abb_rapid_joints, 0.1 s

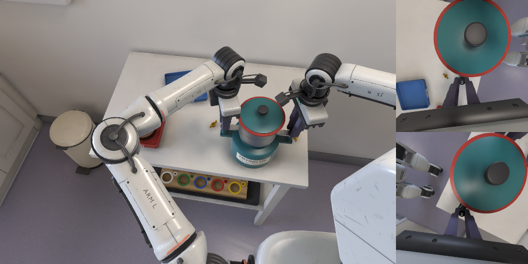R joints 118 1 -116 72 -54 78 -44, 485 23 157, 0 0 -100, 96 26 0, 18. L joints 114 42 -108 92 -73 88 -28, 495 229 157, 0 -1 -100, -96 -26 0, 18. Torso joints 354. Base. Camera 49 233 890, 48 9 -87, 10 -99 -5
T_ROB_R: MoveAbsJ [118.5,0.8,-115.9,72.3,-54.4,77.6,-44.4], vmax, fine, tool0;
T_ROB_R: g_MoveTo 17.7;
T_ROB_L: MoveAbsJ [113.6,42.3,-107.8,91.8,-72.6,87.7,-28.3], vmax, fine, tool0;
T_ROB_L: g_MoveTo 17.7;
Set_torso [353.6];
Set_base [0.0,0.0,0.0];

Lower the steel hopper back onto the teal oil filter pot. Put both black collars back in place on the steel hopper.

T_ROB_R: MoveAbsJ [118.0,0.5,-115.9,72.1,-54.9,77.3,-44.2], vmax, fine, tool0;
T_ROB_R: g_MoveTo 0.4;
T_ROB_L: MoveAbsJ [114.2,42.1,-109.3,92.1,-72.6,86.5,-28.4], vmax, fine, tool0;
T_ROB_L: g_MoveTo 0.0;
Set_base [-0.2,0.0,0.0];
